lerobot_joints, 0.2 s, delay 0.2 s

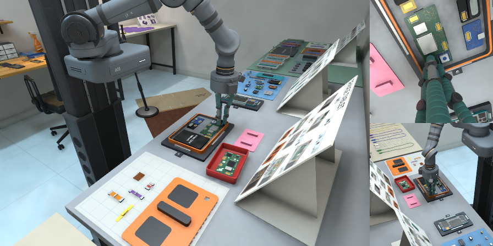R joints 51 -92 63 78 -12 46 98, 496 165 35, 0 0 -100, -94 -35 0, 14. Torso joints 862. Base. Camera 800 -539 488, -48 71 -52, 83 55 -2
{"j1.pos": 51.4, "j2.pos": -91.7, "j3.pos": 62.8, "j4.pos": 78.3, "j5.pos": -11.7, "j6.pos": 45.6, "j7.pos": 97.7, "grip.pos": 11, "t1.pos": 862.1, "forward.pos": 0.0, "left.pos": 0.0, "turn_left.pos": 0.0}

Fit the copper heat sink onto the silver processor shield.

{"j1.pos": 56.1, "j2.pos": -94.0, "j3.pos": 56.6, "j4.pos": 83.9, "j5.pos": -11.8, "j6.pos": 45.9, "j7.pos": 94.7, "grip.pos": 11, "t1.pos": 862.1, "forward.pos": 0.0, "left.pos": 0.0, "turn_left.pos": 0.0}
